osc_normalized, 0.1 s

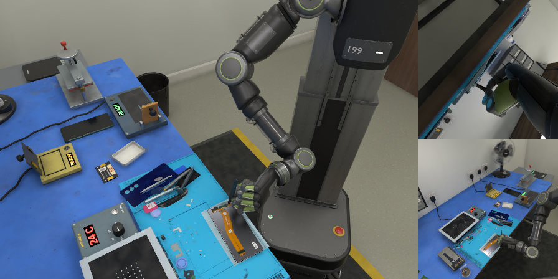R 425 -267 812, 18 -98 -9, 98 18 1, 0, tips 18 42 97, 22 56 96, 7 50 61, -12 48 55, -26 45 51. Camera 934 -178 1502, -70 -19 -69, -26 97 -1

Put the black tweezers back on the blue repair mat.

[0.003, -0.001, -0.001, 0.010, 0.018, 0.000, 1.00, 0.000, 0.000, 0.000, 0.000, 0.000, 0.000, 0.000, 0.000, 0.000, 0.000, 0.000, 0.000, 0.000, 0.000, 0.000]
